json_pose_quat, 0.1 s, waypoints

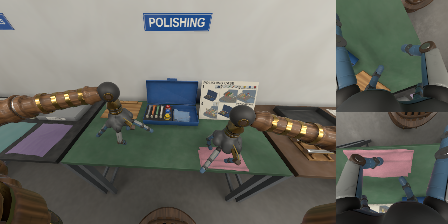R 432 -257 931, 0 1 -100, 75 66 1, 71, tips 0 -45 179, 146 0 158, 0 46 179, -146 0 158. L 503 257 977, 0 0 -100, -99 -14 0, 78, tips 0 49 179, 146 0 157, 0 -49 178, -146 0 158. Base. Camera 119 3 1500, 75 3 -66, 4 -100 0
{"right": {"position": [0.432, -0.257, 0.931], "rotation": [0.000, 0.410, 0.912, 0.003], "gripper": 0.071, "thumb": [0.000, -0.045, 0.179], "index": [0.146, 0.000, 0.158], "middle": [0.000, 0.046, 0.179], "ring": [-0.146, 0.000, 0.158]}, "left": {"position": [0.503, 0.257, 0.977], "rotation": [0.000, 0.756, -0.654, 0.000], "gripper": 0.078, "thumb": [0.000, 0.049, 0.179], "index": [0.146, 0.000, 0.157], "middle": [0.000, -0.049, 0.178], "ring": [-0.146, 0.000, 0.158]}, "base": [0.000, 0.000, 0.000]}

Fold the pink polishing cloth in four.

{"right": {"position": [0.437, -0.275, 0.935], "rotation": [0.001, 0.280, 0.960, 0.000], "middle": [0.000, 0.047, 0.179]}, "left": {"position": [0.502, 0.258, 0.977], "rotation": [0.002, 0.756, -0.654, 0.001], "index": [0.145, 0.000, 0.158]}}
